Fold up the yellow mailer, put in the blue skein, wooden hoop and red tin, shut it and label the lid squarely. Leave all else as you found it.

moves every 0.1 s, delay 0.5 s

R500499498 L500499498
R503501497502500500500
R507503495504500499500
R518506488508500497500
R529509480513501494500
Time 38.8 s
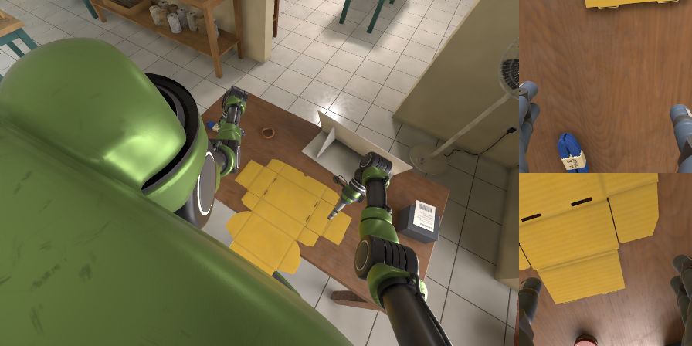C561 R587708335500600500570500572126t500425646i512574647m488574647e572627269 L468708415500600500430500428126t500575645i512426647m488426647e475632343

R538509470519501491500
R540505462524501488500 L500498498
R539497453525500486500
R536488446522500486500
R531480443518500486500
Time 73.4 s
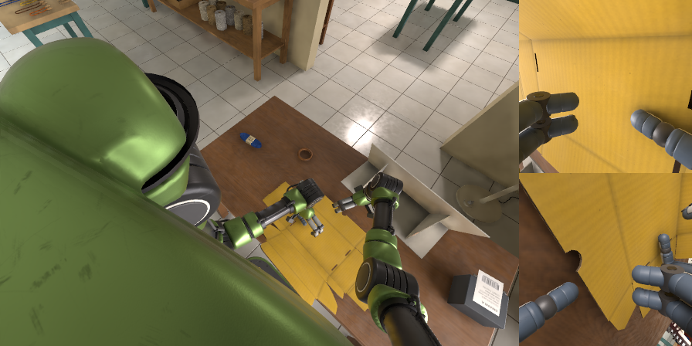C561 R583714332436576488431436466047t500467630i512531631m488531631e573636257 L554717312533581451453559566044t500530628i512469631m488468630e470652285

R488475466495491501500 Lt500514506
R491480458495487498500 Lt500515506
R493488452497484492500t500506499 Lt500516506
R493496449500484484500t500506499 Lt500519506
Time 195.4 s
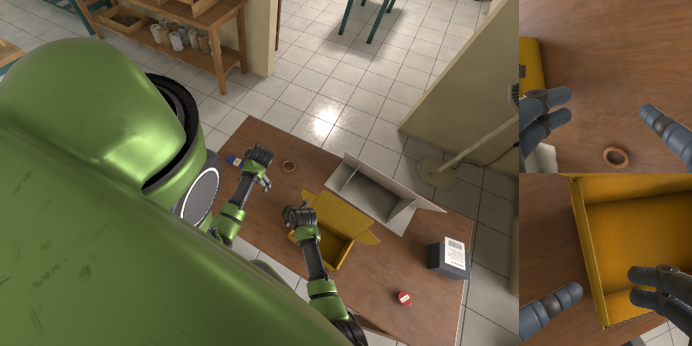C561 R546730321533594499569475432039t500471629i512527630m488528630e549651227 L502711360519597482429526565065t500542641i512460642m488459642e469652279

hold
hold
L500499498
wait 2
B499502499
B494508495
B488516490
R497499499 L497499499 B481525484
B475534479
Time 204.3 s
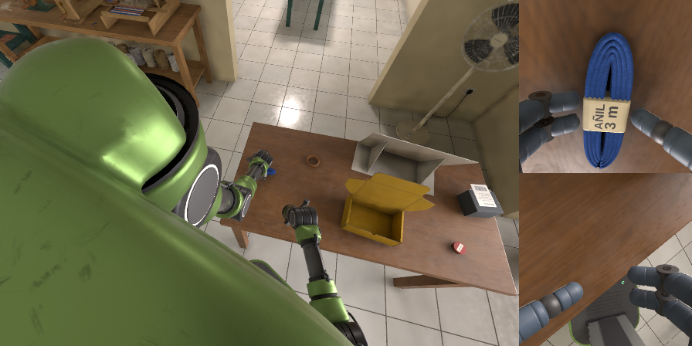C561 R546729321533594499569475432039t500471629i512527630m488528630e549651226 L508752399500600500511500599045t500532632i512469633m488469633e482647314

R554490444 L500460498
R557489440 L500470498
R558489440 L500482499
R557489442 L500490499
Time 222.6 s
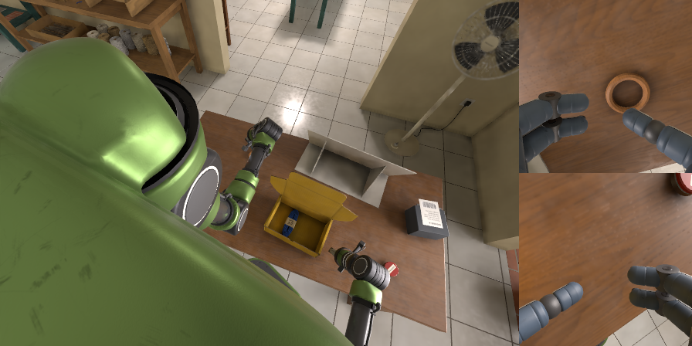C561 R587722279533594499569475432039t500471629i512527630m488528630e543650192 L500709400500600500436500577029t500524630i512477630m488477630e480650306

hold
hold
hold
L500499498
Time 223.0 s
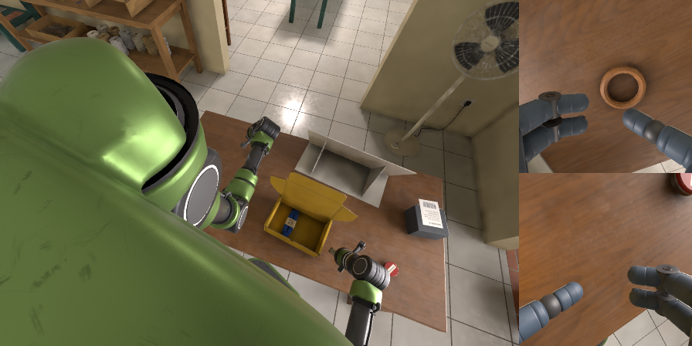C561 R587722279533594499569475432039t500471629i512527630m488528630e543650192 L499709402500600500440500580029t500524630i512477630m488477630e480650307

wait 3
L500504500
L502511500
L504524502
L506536503
L505544503
L504546502500500500500
L501541501
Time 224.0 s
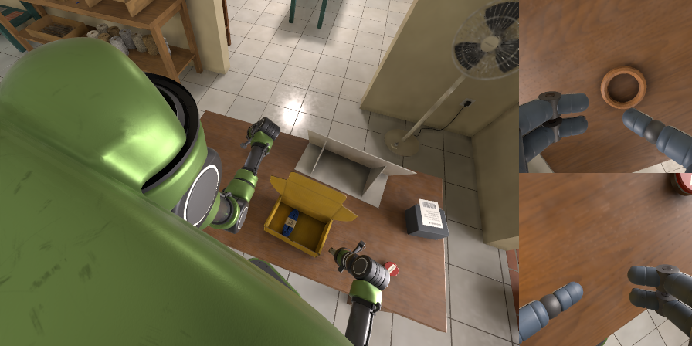C561 R587722279533594499569475432039t500471629i512527630m488528630e543650192 L500710402500600500440500580029t500524630i512477630m488477630e480650307

L500533500
L500525499
L500517499
L500510499
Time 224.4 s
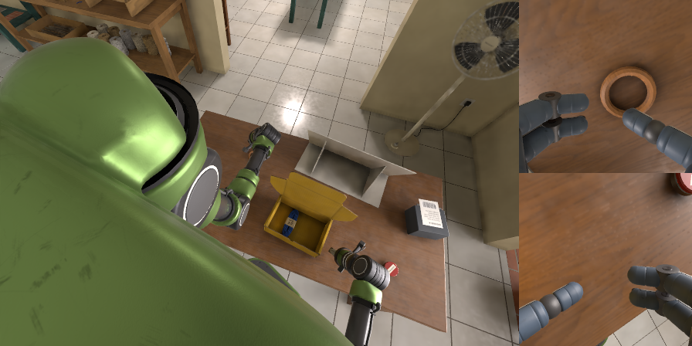C561 R587722279533594499569475432039t500471629i512527630m488528630e542650192 L501722403500600500440500580029t500524630i512477630m488477630e481649310

hold
hold
hold
hold
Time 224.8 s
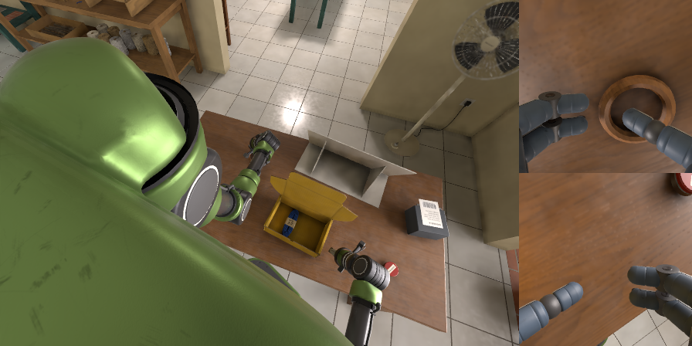C561 R587722279533594499569475432039t500471629i512527630m488528630e542650192 L501731403500600500440500580029t500524630i512477630m488477630e482648312

Lt500495499i500505500m500505500
hold
Lt500495500
Lt500496500i500505500m500505500
Lt500496500i500505500m500505500
Lt500496500
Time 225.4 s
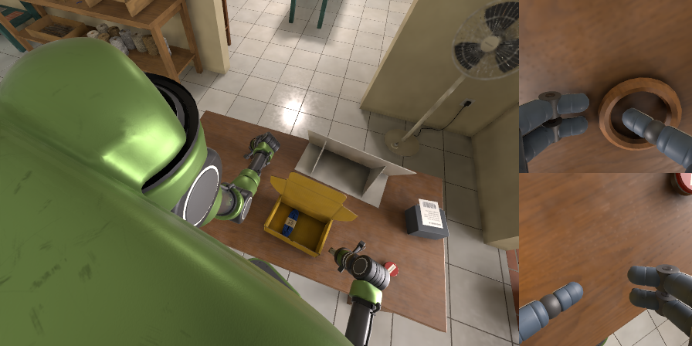C561 R587722279533594499569475432039t500471629i512527630m488528630e543650192 L501733404500600500440500580029t500524630i512477630m488477630e483648313

Lt500496500i500505500m500505500
Lt500496500i500505500m500505500
Lt500496500i500505500m500505500
Lt500496500i500505500m500505500
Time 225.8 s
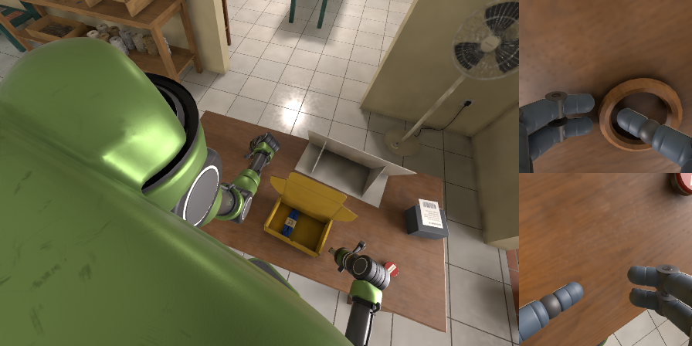C561 R587722279533594499569475432039t500471629i512527630m488528630e543650192 L501733403500600500440500580017t500518629i512483630m488483630e483648313

Lt500499500i500501500m500501500
Lt500496497i500503498m500503498
Lt500493495i500505496m500505496
Lt500491494i500507496m500506496
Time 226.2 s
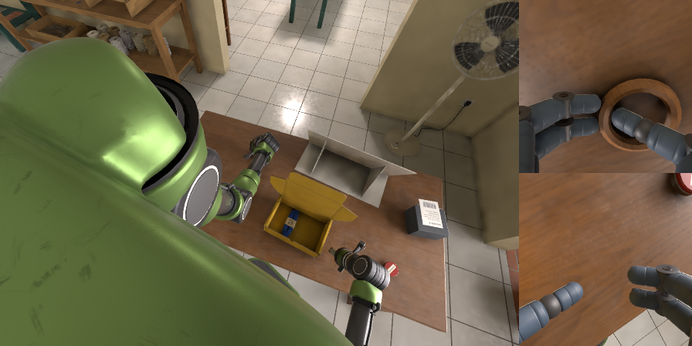C561 R587722279533594499569475432039t500471629i512527630m488528630e543650192 L501733403500600500440500580007t500513629i512488631m488489630e483648313

Lm500507496
hold
hold
L500493499
L500486499
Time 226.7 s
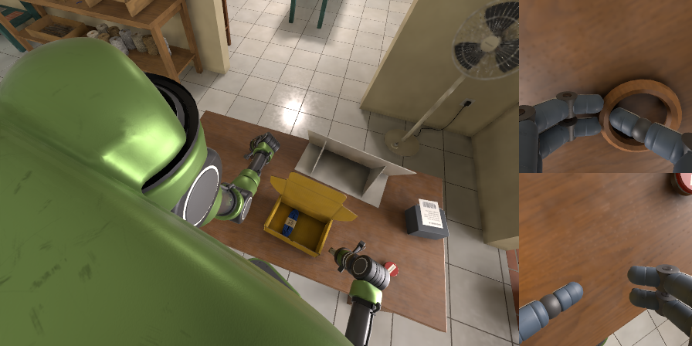C561 R587722279533594499569475432039t500471629i512527630m488528630e543650192 L501733403500600500440500580004t500512628i512490630m488490630e483648313

L500472499
L500459498
L499445491500502500500
L499436480500503500500
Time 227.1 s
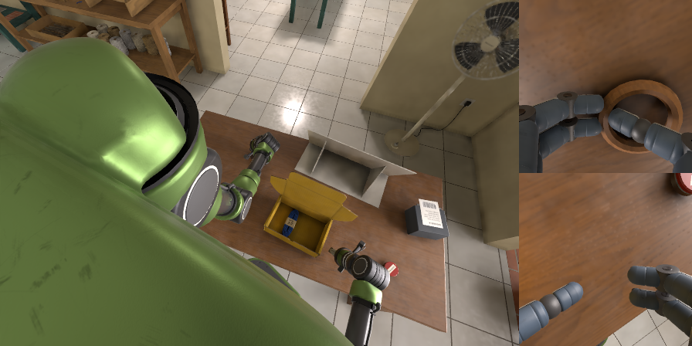C561 R587722279533594499569475432039t500471629i512527630m488528630e543650192 L501733403500600500440500580003t500511628i512490630m488491630e483648313

L499433463500506500500
L499435448500508500500
L499439436499510500500
L500441431499511500500
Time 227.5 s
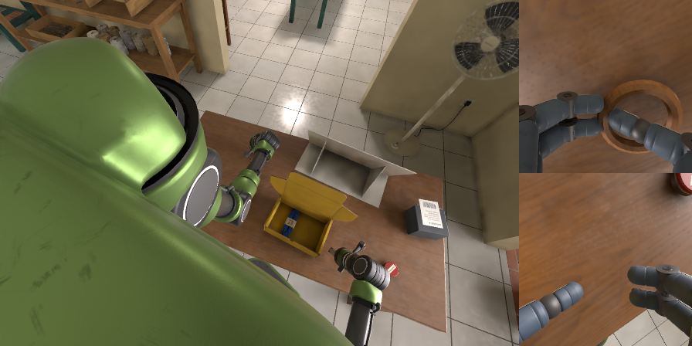C561 R587722279533594499569475432039t500471629i512527630m488528630e542650192 L501725403500600500440500580003t500511628i512490630m488491630e481649310

L501443429499512500500t500495498i500507496
L502444428499512500500
L505447426499513500500
L508450424499515500500
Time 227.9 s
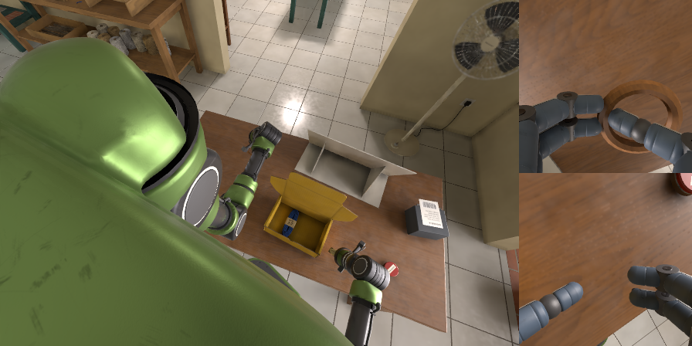C561 R587722279533594499569475432039t500471629i512527630m488528630e542650192 L501705393500600501445499584003t500511627i512490630m488491630e476652296

L515457422499517500500
L522465421499520500500
L530476420499522500500
L535484420499524500500
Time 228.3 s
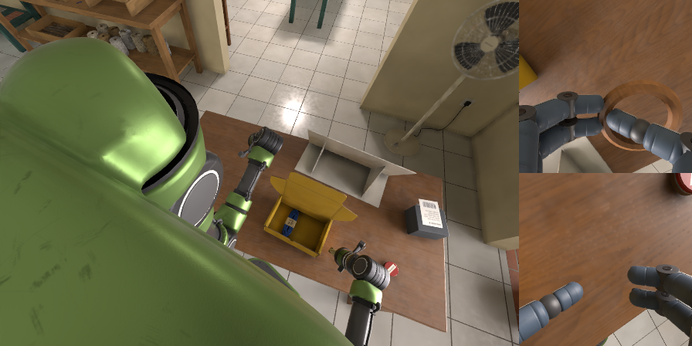C561 R587722280533594499569475432039t500471629i512527630m488528630e543650192 L502688372500600501456499590002t500510627i512490631m488490630e469652280

L539490420499526500500
L541493421499527500500
L544500424499527500500t500496499i500508495m500507495
L548509430499527500500
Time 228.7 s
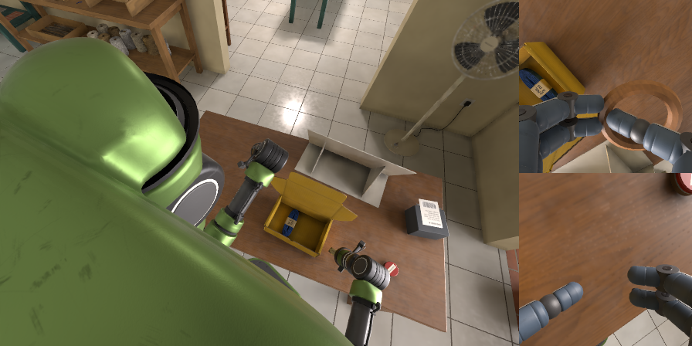C561 R587722280533594499569475432039t500471629i512527630m488528630e543650192 L507675349500600501473499596002t500510627i512490631m488490630e457650271

L552527443499526500500
L556543459499524500500
L557558475498521499500
L555566486499519499500
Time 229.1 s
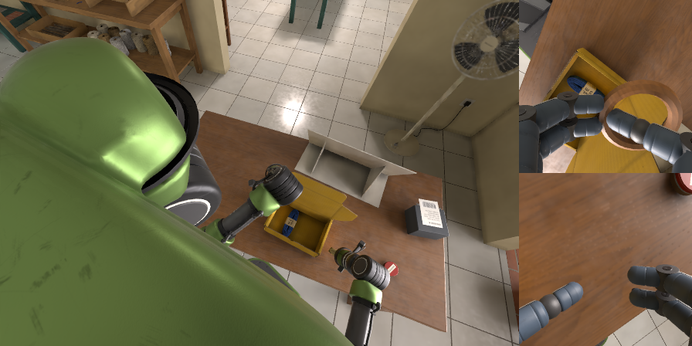C561 R587722280533594499569475432039t500471629i512527630m488528630e543650192 L519671325499600501499499600002t500510627i512490631m488490630e446648277

L550566495499516499500
L543560499499514499500
L533548501499510499500
L523535502500507499500
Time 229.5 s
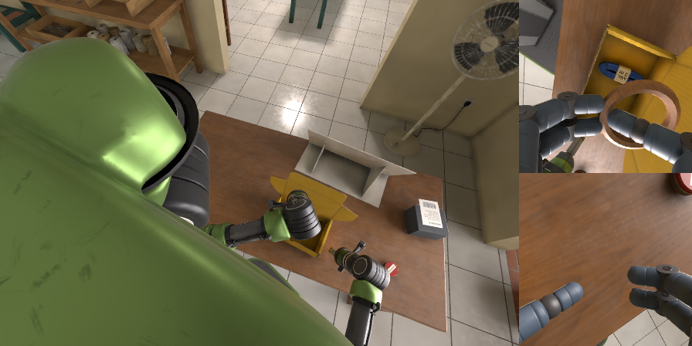C561 R587722280533594499569475432039t500471629i512527630m488528630e543650192 L534679309499600501525499597002t500510627i512491631m488491630e450650285

L514521501500504499500
hold
hold
hold
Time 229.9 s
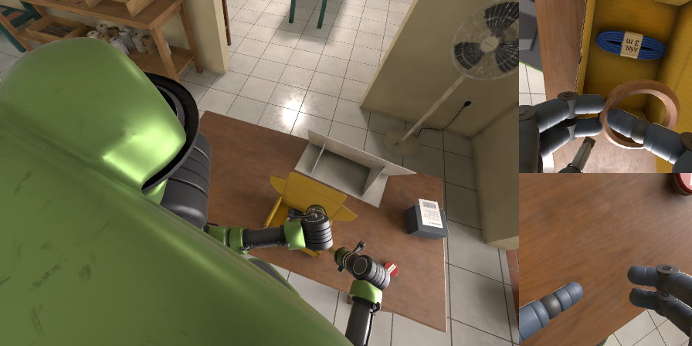C561 R587722280533594499569475432039t500471629i512527630m488528630e543650192 L549698307499600500541500591002t500510627i512491631m488491630e458651285

hold
hold
hold
hold
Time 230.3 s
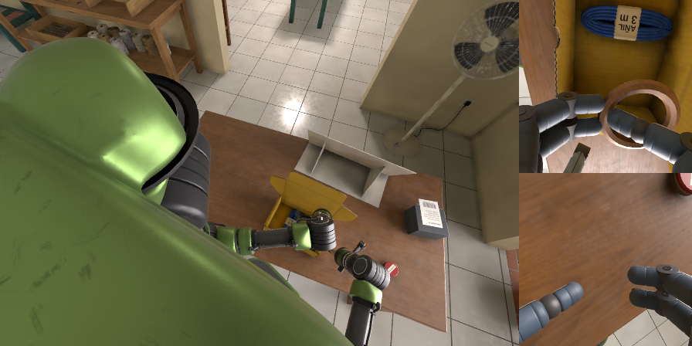C561 R587722280533594499569475432039t500471629i512527630m488528630e542650192 L554705308499600500545500589002t500510627i512491631m488491630e460652285

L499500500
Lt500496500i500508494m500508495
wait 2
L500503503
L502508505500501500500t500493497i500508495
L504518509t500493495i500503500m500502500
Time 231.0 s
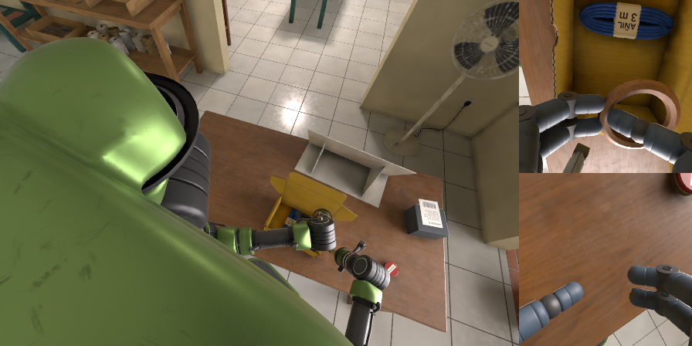C561 R587722280533594499569475432039t500471629i512527630m488528630e543650192 L554705308500600500546500589002t500510627i512491631m488491630e460652285

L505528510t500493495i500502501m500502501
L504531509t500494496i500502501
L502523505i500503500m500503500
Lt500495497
